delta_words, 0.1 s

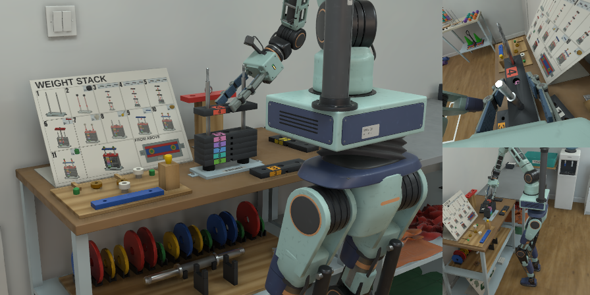R 20 316 1588, -66 61 -45, -56 1 83, 55. Base. Camera 502, 0 27 96, 100 0 0

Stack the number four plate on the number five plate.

R right 2 down 37 tipaway 0 close 10 B500500500
